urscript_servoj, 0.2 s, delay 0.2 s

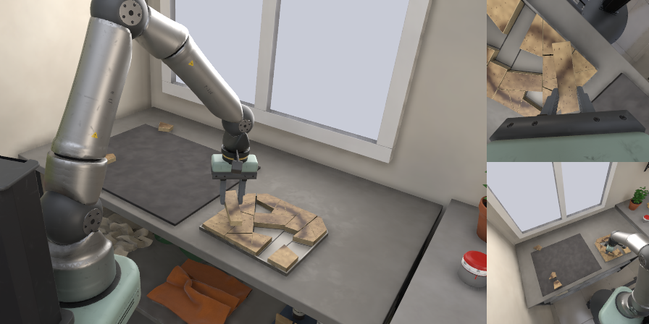R joints 12 19 -27 123 16 41 109, 376 -235 78, 1 2 -100, -36 93 2, 35. Torso joints 532. Base. Camera -553 -440 685, 87 17 -46, 22 -97 6
servoj([0.2071, 0.3378, -0.4770, 2.1393, 0.2716, 0.7207, 1.9073])
rq_move(174)
set_torso([0.532])
set_base([0.000, 0.000, 0.0000])

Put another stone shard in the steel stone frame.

servoj([0.3337, 0.4418, -0.5769, 2.0174, 0.3494, 0.7755, 2.1445])
rq_move(255)
set_base([0.000, 0.000, -0.0001])
